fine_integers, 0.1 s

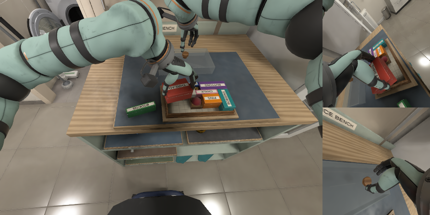R 723 -141 112, 0 0 -100, 70 -71 0, 42, tips 13 12 105, 17 67 105, 3 67 105. L 482 -73 120, 0 0 -100, -25 97 0, 75, tips 13 2 104, 18 -85 105, 3 -85 106. Base. Head -3 39. Camera 237 -5 402, 55 -4 -84, -5 -100 2
72265,-14141,11162,-29028,-11940,-93,4182,1267,1223,10469,1750,6674,10539,337,6655,10525,48227,-7315,11986,3945,-31167,12,7459,1274,248,10445,1767,-8458,10518,346,-8484,10551,0,0,0,-569,6768

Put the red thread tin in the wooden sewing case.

72259,-14129,11165,-29028,-11940,-95,4203,1281,1194,10471,1746,6696,10540,333,6635,10521,46695,-8135,11136,1486,-31370,11,6003,1288,-1460,10550,1701,-7342,10708,344,-7964,10596,2,1,-2,-565,6767
